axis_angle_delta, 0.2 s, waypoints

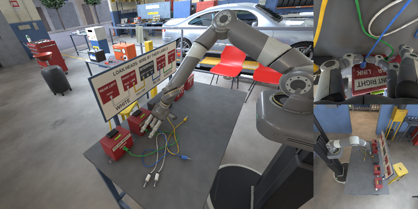R 674 136 38, 38 18 -91, -2 98 19, 3, tips 0 -18 157, 30 99 175, 0 8 160, -30 100 175. Base. Camera 287 685 679, 44 -69 -58, -87 -49 -8

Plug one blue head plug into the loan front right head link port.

position: 0.9 -0.2 -0.1; rotation: -0.19 -0.50 0.85 0.6; gripper: 0.0; thumb: 0.0 0.6 -0.2; index: 0.0 -0.1 0.1; middle: 0.0 -1.1 -0.5; ring: 0.0 -0.1 0.1
base: 0.0 0.0 0.0
